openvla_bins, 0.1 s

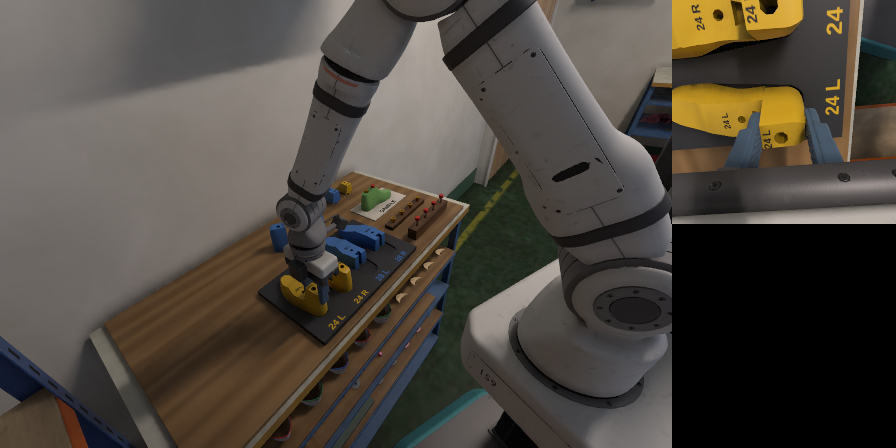R -44 151 667, 8 81 58, 75 34 -57, 37. Base. Camera 589, -8 -81 -58

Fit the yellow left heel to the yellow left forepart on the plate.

128 129 129 128 128 128 54 128 128 128
